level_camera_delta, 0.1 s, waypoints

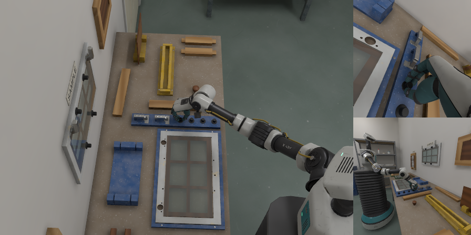R 61 1621 1122, 0 100 0, -98 0 19, 10, tips 15 32 125, 24 57 126, 7 58 125, -10 40 66, -21 39 59. Base. Camera 1657, 2 82 57, 100 -3 0

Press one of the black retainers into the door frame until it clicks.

R500498500500500500490t501513496i498495498m499491498r500500497l500500498 B500500500
